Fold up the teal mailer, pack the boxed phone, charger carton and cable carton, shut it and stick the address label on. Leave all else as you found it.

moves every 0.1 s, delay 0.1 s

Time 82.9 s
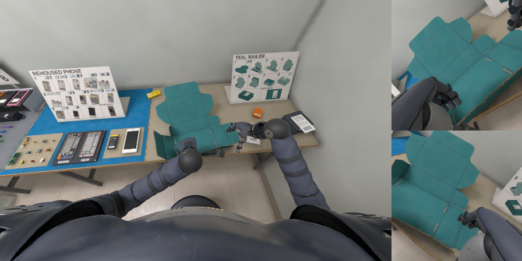C557 R545638323482597486473509596096t528495625i522610623m504610625r487608622l472605602e595623242 L495646310500600502516502401031t515476624i521430625m504430625r488430622l473428609e431630254 E501557

Rt508587453r496530481l490516486
Rt482562463i502511488m500522484r497519486l492511489
Rt482530481m500508492r498508493l495507492
Rt489509495i501500499m500501499l498502497
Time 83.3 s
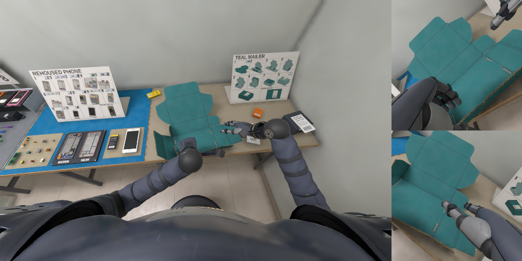C557 R545638323482597486473509596036t569593581i526639603m504649607r484639604l462620590e595623242 L495646310500600502516502401031t515476624i521430625m504430625r488430622l473428609e431630254 E501557

Rt495497506i502496504m500465520r500486510l500497503
Rt490489514i502485512m501411512r503439519l503471517
Rt483482516i502477515m501395468r507403489l512430508
Rt478484512i502483511m501430440r507418447l516421472
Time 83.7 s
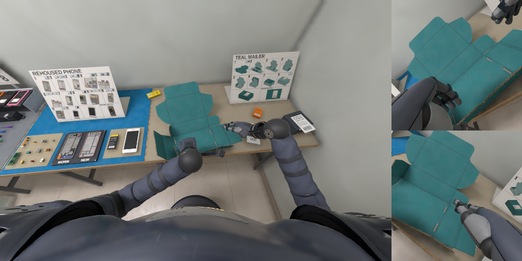C557 R545638323482597486473509596009t555597583i528632609m504610626r483619616l462614594e594623242 L495646310500600502516502401031t515476624i521430625m504430625r488430622l473428609e431630254 E501557

Rt483490504i501491504r505460440l512449454
Rt492494501i500497501r501494465l506485462
Ri500500499m500500494l503500486
Rt500499499i500501499r500500497l501501495 Lt500499500i500502500m500501500r500502500l500501500
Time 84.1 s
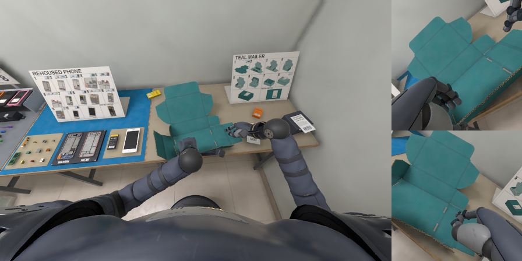C557 R545638323482597486473509596000t533581594i529610623m505540566r490537562l477536561e594623242 L495646310500600502516502401031t515476624i521430625m504430625r488430622l473428609e431630254 E501557

Rt500498500i500500499l501501496 L501511501502500500500t500496500i500505500m500505500r500505500l500505500
Ri501503498l500501497 L502525504504500501500r500505500
Ri501503498 L501529505503500501500t500496500i500505500m500505500r500505500l500505500
Rt499500500 L500525505t500497500i500505500m500505500r500505500l500505500
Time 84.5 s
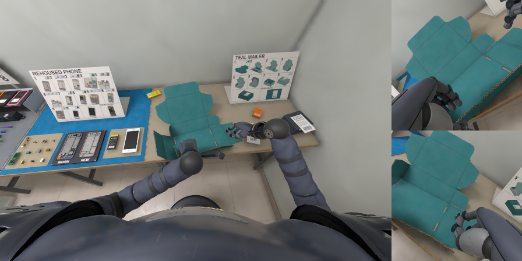C557 R545638323482597486473509596000t533578594i528605624m505540564r490537559l478537555e594623242 L496651311499600505516505401024t515473624i521434625m504434625r488434622l473432609e430630252 E501557

Ri500504498 L499516503t500497500i500505500m500505500r500505500l500505500
Lt500497500i500505500m500505500r500505500l500505500
L500501500t500496500i500505500m500505500r500505500l500505500
Lt500496500i500506500m500505500r500505500l500505500
